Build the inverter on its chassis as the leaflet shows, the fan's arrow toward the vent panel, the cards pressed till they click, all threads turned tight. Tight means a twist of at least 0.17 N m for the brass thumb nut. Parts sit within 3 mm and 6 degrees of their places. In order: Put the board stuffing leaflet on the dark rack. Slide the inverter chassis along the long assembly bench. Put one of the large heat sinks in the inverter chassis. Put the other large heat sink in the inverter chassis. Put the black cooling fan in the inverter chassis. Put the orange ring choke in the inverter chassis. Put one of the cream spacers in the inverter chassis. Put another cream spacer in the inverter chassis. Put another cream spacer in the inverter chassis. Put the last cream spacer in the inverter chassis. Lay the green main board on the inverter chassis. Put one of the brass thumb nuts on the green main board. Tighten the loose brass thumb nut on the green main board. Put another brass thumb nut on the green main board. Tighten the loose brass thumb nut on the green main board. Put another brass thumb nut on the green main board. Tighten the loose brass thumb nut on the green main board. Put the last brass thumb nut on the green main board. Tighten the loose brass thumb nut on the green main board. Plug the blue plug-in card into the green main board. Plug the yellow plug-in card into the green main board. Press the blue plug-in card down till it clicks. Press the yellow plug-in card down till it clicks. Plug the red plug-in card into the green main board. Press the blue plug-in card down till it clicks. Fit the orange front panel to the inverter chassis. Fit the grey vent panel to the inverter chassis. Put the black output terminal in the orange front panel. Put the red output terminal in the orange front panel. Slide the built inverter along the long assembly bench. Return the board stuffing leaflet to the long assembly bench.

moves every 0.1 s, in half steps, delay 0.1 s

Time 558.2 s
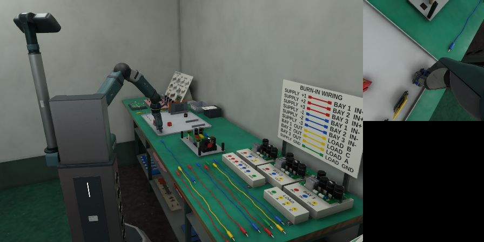C519 R449673713482580557523560424000t540559612i520543618m506535574e409558647

hold
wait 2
R498494502
R498486502
R500480500
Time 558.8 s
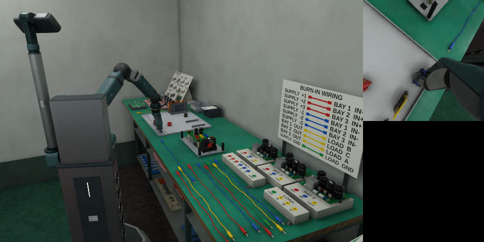C519 R449672713482580557523560423000t540558612i520543618m506535574e409558646

R502476500
R502462500
R500444500
R500418500
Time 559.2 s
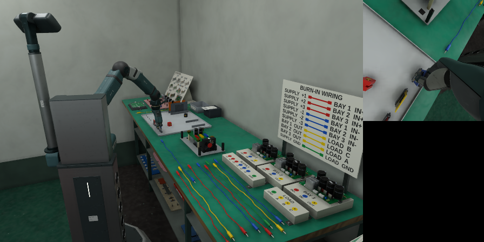C519 R449665713482580558523560424000t540558612i520543618m506535574e408556645

R504400496
R521400481
R542414465498502502500
R568446448496504504500
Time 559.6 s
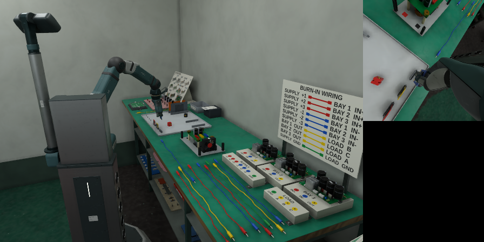C519 R454643709483580557523560423000t540558612i520543618m506535574e404547636

R582480435496504504500
R591498430498506504500
R591500428498506504500
R589500428498506504500
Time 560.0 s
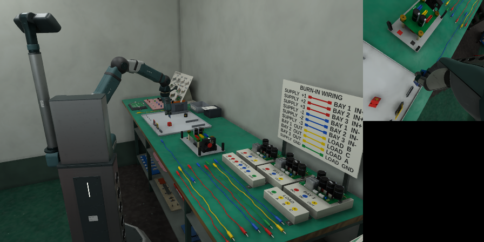C519 R472641695483581556518559421000t540558612i520543618m506535574e412549631

R589502428
R589502428500504504500
R589500428498504504500
R589502430500504504500
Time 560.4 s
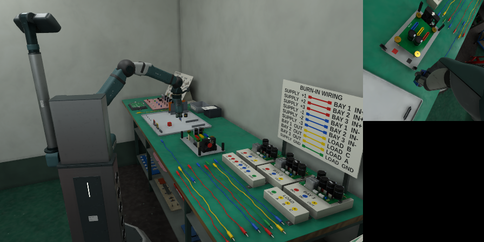C519 R491641679482581555514558420000t540558612i520543618m506535574e422553626

R591502428500504504500
R589500428500502504500
R591502428500502504500
R587510432500502504500
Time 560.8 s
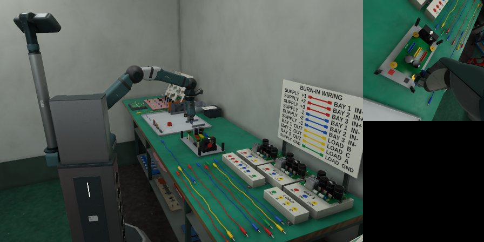C519 R510641663480581556511558419000t537555614i520542617m506535574e434563622

R580520437500500504500i500501500
R561538454t491500502
R538552470500500500500t491499502i500502501
R517548487t492498502
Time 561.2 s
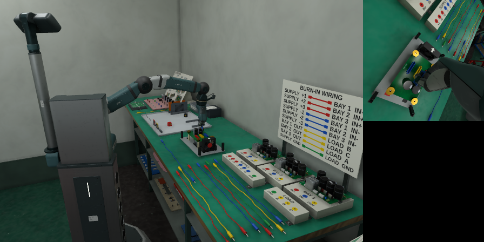C519 R523647653478580556509559419000t536555615i520541616m506535574e443574619

R504534496
R500516502
R500504502
hold
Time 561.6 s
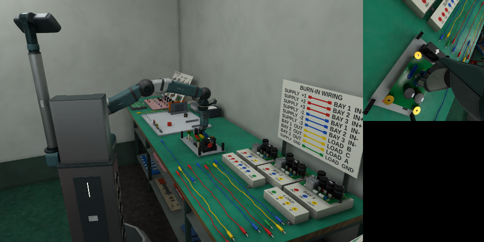C519 R524653652478580556509559420000t536555614i520541616m506535574e446578618

hold
hold
hold
R498500500500500500500
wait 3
R508500501500496502500
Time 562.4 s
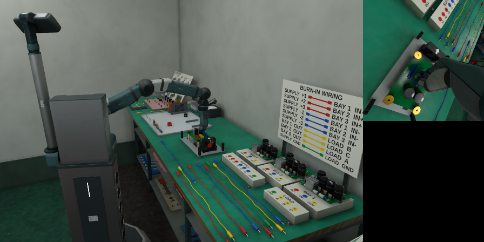C519 R524653652478580556509559420000t536555614i520541616m506535574e446577618

R514500501500490502500
R518502501502488504500
R516500501502488504500
R512502501502490502500
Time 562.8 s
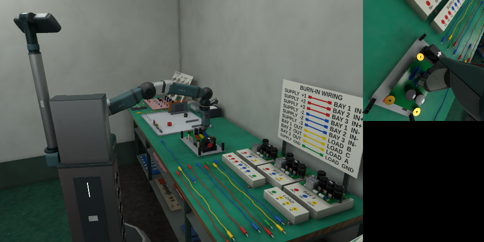C519 R527653653473579554513559420000t536555614i520541616m506535574e449586619

R510502501502492502500
hold
R502502500500498500500
R500504500
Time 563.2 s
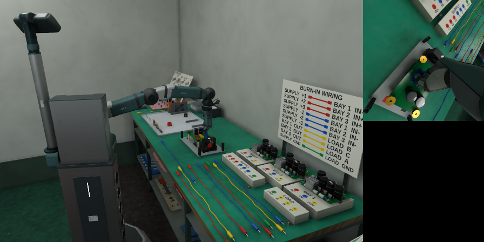C519 R528653653469579553516560421000t536555614i520541616m506535574e451591619

R500510500
R500512500
R500512500
R500508500
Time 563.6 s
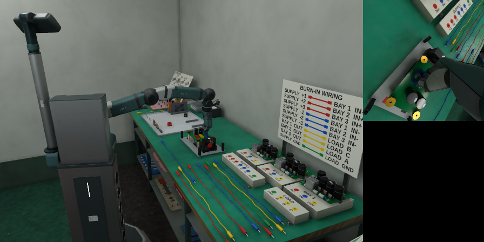C519 R528655653469579553517560422000t536555615i520541616m506535574e451591619

hold
hold
R492496497t491498502
R486486495
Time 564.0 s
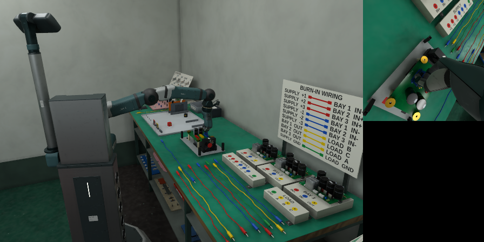C519 R528655653470579554517560422000t536554615i520541616m506535574e451591619

R484482495
R484484493
hold
hold
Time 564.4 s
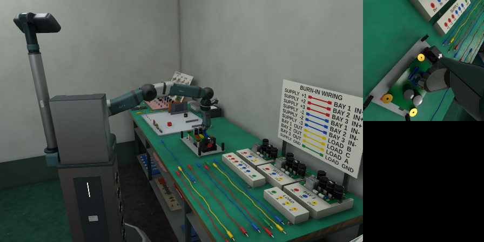C519 R525652652470579553517560422000t536554615i520542617m506535574e448583618

R500500500
hold
hold
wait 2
R510500503
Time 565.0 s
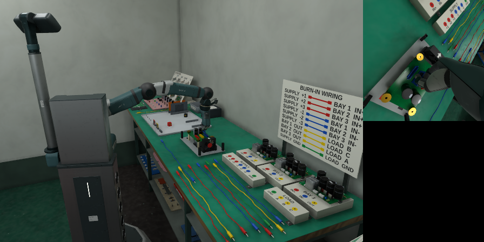C519 R525652651469579553517560422000t536554615i520542617m506535574e448583618

R518502505
R516508503500500502500
R510508503
hold
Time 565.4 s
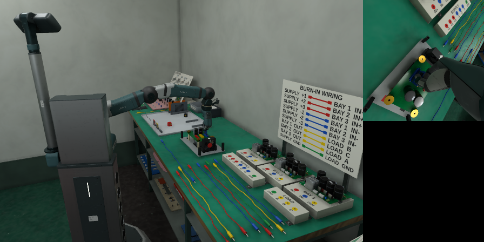C519 R528653652469579553516560421000t536554615i520542617m506535574e451590619

hold
R500504500
R500510500
R500512500
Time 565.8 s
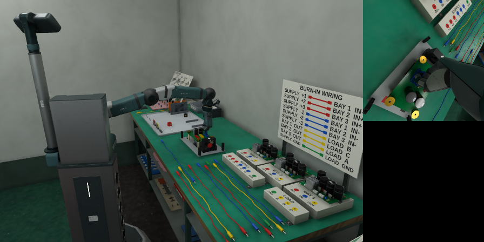C519 R528654652469579553516560421000t536554615i520542617m506535574e451591619

R500512500
hold
hold
R500502500
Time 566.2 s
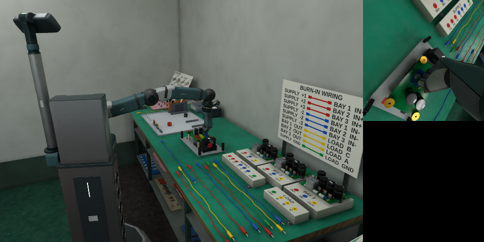C519 R528655652469579553517560422000t536554615i520541616m506535574e451591619

R500496500
R500498498
R500502496t491498502i500501500
R500506496500502500500
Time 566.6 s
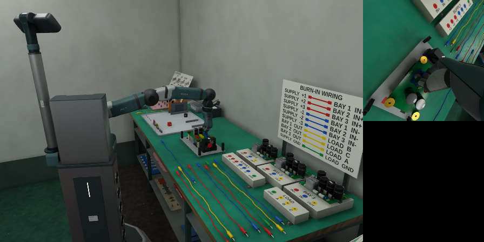C519 R528655652469579553517560422000t536554615i520541617m506535574e451591619

R500508498
R500506498
hold
hold
